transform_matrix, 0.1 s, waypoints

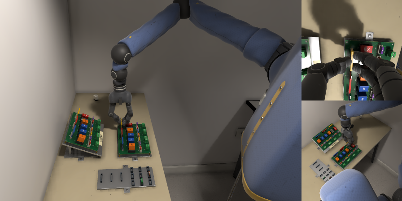R 740 -185 75, -4 -3 -100, -89 -45 5, 0, tips 0 -11 176, 15 10 177, -15 10 177. Base. Camera 312 746 748, 25 -84 -47, -94 -32 7
matrix: 0.448 -0.893 -0.043 0.740 -0.894 -0.447 -0.029 -0.185 0.007 0.051 -0.999 0.075; gripper: 0.000; thumb: 0.000 -0.011 0.176; index: 0.015 0.010 0.177; middle: -0.015 0.010 0.177
base: 0.000 0.000 0.000

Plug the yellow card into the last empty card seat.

matrix: 0.448 -0.893 -0.039 0.740 -0.894 -0.447 -0.019 -0.185 0.000 0.043 -0.999 0.072; thumb: 0.000 0.015 0.161; index: 0.015 -0.013 0.166; middle: -0.015 -0.012 0.167
